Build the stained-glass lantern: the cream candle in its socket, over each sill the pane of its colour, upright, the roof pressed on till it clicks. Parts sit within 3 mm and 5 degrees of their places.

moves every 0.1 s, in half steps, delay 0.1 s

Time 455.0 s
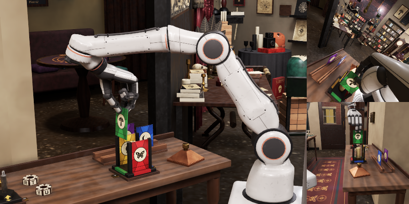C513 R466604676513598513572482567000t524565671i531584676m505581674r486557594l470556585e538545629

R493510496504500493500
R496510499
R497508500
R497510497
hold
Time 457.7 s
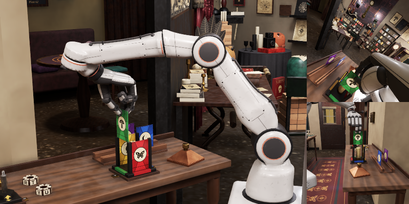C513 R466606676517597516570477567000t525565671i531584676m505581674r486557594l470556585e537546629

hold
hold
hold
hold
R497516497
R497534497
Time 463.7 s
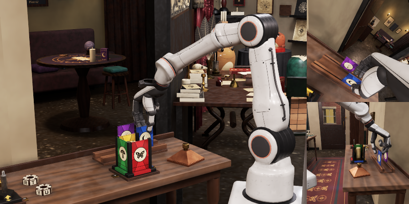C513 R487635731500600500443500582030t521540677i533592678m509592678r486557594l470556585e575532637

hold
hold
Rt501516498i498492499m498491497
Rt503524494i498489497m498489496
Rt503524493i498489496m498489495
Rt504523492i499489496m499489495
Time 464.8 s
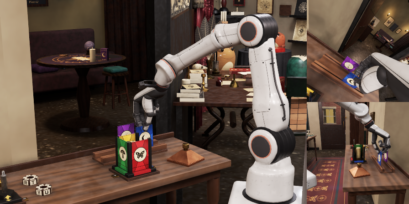C513 R487636730500600500443500582000t524563673i531582676m505582674r486557594l470556585e575532637

hold
hold
R499478499
R499448499500504500500
R497420497501516499500
R496406496503532497500
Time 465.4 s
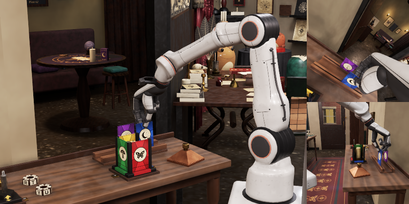C513 R487628731499600500445499584000t525565672i531583676m506581673r486557594l470556585e578531634

R496406496504546498500
R496410493506556500500
R495416482507560498500
R495422468507560498500
R492446444506560497500
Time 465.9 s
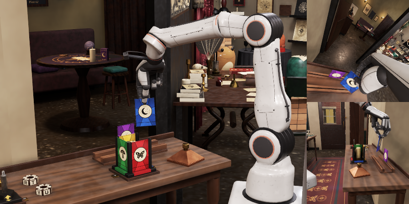C513 R487603728500600506490494599000t525565672i531584676m506581673r486557594l470556585e577531631

R490468423504560498500
R490490411504560498500
R491502407503560497500
R490506406503560494500
R490508408501558496500
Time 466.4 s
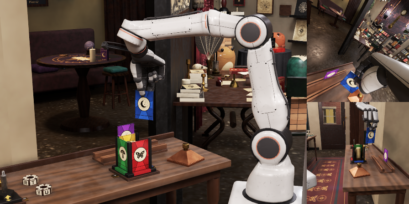C513 R486596710503599511540489591000t525565672i531584676m506581673r486557594l470556585e570532631

R488512410501550499500
R490516417500538497500
R494522445498522496500
R496526477
R498524496497502497500
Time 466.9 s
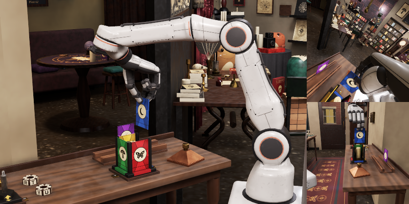C513 R485599688508599512572486568000t525565672i531584676m506581673r486557594l470556585e558535631

R496518499
hold
hold
hold
hold
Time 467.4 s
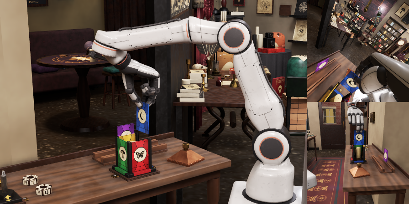C513 R485602688509599511572486568000t525565672i531584676m506581673r486557594l470556585e557536631

hold
R496512496504500496500
R493520493507500493500
R493518493505500494500
R496510499
R499510499
R497510497
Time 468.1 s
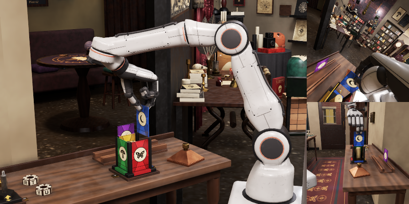C513 R484605688512598514572481567000t525565672i531584676m506581673r486557594l470556585e555536631

R497506497
R496504499
hold
hold
hold
R499516499
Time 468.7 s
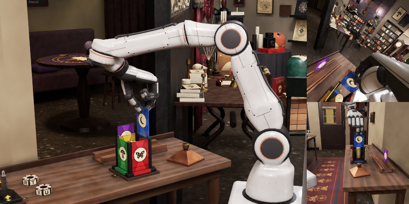C513 R484606688512598514572481567000t525565672i531584676m506581673r486557594l470556585e555536631

R499532499
R497554500
R497566500499502501500
R499574499
R499576499500500500500
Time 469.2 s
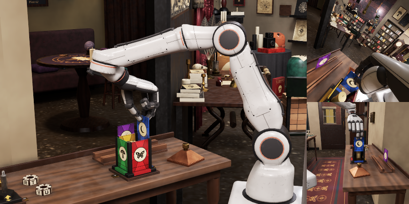C513 R485616688512598514572482567000t525565672i531584676m506581673r486557594l470556585e553537632

R499568499
R499554499
R499536499
R497522497
R496508499
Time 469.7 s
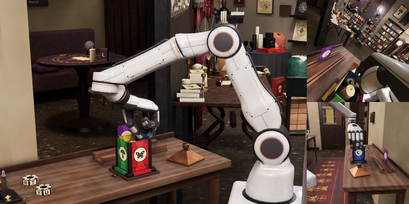C513 R485633688512598514572482567000t525565672i531584676m506581673r486557594l470556585e549539633

hold
R497502500
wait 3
Rt501512495i499493498m500495498
Rt500499500i500499500m500499500
Ri500501500m500501500
Rt500499500
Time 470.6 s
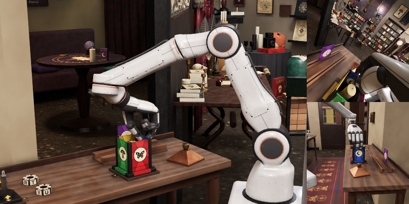C513 R485633688512598514572482567000t525563672i531584676m506581674r486557594l470556585e549539633

hold
hold
R497494497t500498500i500503500m500503500
R499484499t498481502i501512501m501514502
R504460504t497472503i502516501m502518503
R516444509499498501500t497478503i502511501m502513503
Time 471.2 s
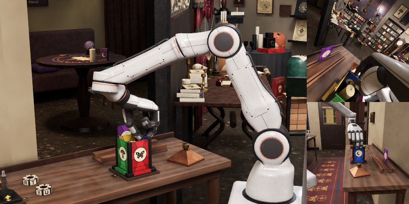C513 R485630688512598513572482567018t524553673i532593677m506591675r486557594l470556585e550539632

R542450525496492502500t499490502i501503501m502504502
R569466543494488503500i500497500m501498501
R584484551493486504500t500500501i500497500m501498501
R587496551493484504500
R588502552494484503500t500499500
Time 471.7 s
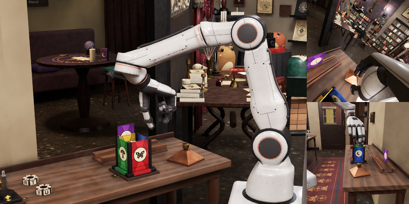C513 R504620699506599508565490576040t522536677i533597678m509598678r486557594l470556585e573531630

R588504552494484503500
R587512551493484504500
R581526548494484503500
R554554534494486503500
R523578516496488502500
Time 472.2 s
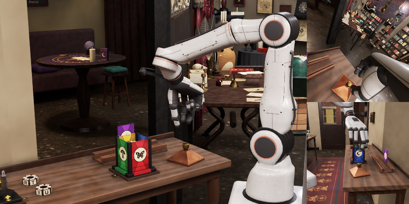C513 R524624711501600502554498584040t522536676i533597678m509598678r486557594l470556585e589530624

R506576505499492501500
R500554500
R497530497
R497518497
hold
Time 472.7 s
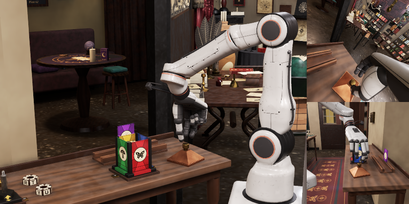C513 R526638712500600500550500587040t522536676i533597678m509598678r486557594l470556585e588530624

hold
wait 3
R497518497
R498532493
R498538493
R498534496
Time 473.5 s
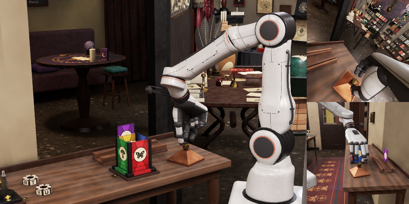C513 R526643712500600500550500587040t522536676i533597678m509598678r486557594l470556585e586530626

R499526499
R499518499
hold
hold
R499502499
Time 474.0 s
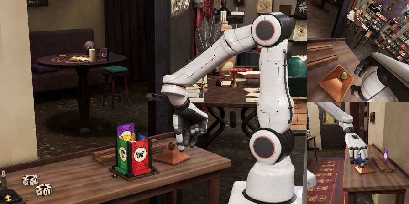C513 R526648711500600500550500587040t522536676i533597678m509598678r486557594l470556585e584530627

hold
hold
R496502499
R496490499
R497468497
R490454499
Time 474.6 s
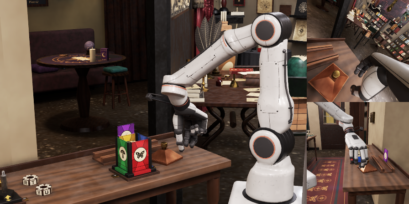C513 R526646711500600500550500587040t522536676i533597678m509598678r486557594l470556585e586530626

R473458502
R455472507
R442490509
R437502509
R437510509500498500500
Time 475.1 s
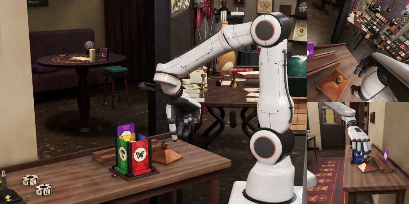C513 R516638713500600500550500587040t522536676i533597678m509598678r486557594l470556585e579531630

R449524507
R472544504
R489548500
R499538499
R499522499
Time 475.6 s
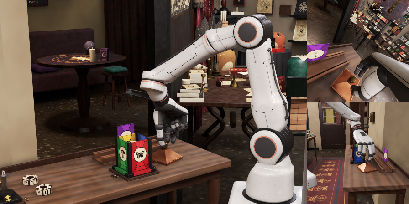C513 R508646715501600500549500587040t522536676i533597678m509598678r486557594l470556585e571532635

hold
hold
hold
R499480499
R496460499
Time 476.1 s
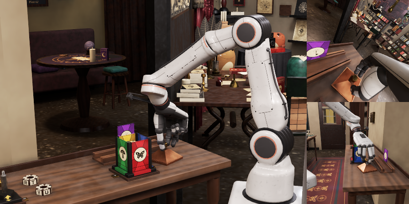C513 R508648715500600500549500587040t522536676i533597678m509598678r486557594l470556585e571532635

R486458500
R479476502
R482512502
R489542500
R496546499
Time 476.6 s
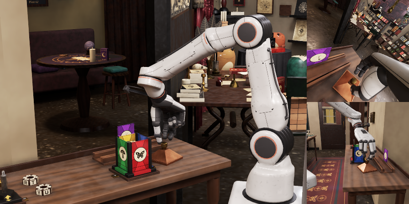C513 R505643715500600500549500587040t522536676i533597678m509598678r486557594l470556585e571532635

R499530499
hold
hold
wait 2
Rt501509501i497494501m497493501
Rt501517499i498487497m497487495
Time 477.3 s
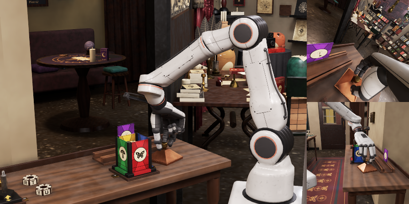C513 R505648715500600500549500587040t522536676i533597678m509598678r486557594l470556585e568533636

Rt503524495i498487496m498487495
Rt503526493i499487496m500487495
Rt504528490i499487496m500488494
Rt503528490
Rt502529489i499487495
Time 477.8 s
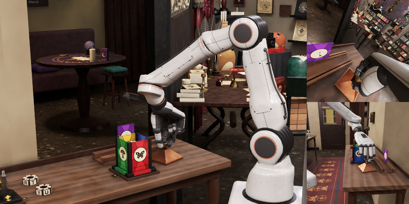C513 R505648715500600500549500587014t524551676i532589677m505584674r486557594l470556585e568533636

Rt501528489m501491496
Rm501492496
Rt501527489
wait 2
R497480497
R497454497
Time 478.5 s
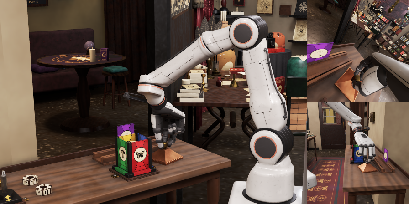C513 R505648715500600500549500587013t524552675i532590676m505584673r486557594l470556585e569533636

R497426500
R497410500
R499402499499502499500
R497402497499504499500
R493404493501508499500
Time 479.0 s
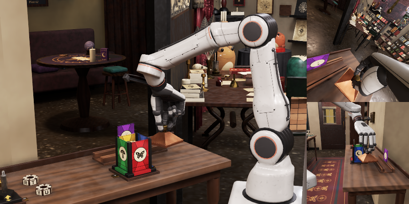C513 R505628715500600500549500587013t524552675i532590676m505584673r486557594l470556585e575531632

R487410485501512499500
R466434463500512497500
R446464441499512499500
R432488426499512499500
R431500425500512497500
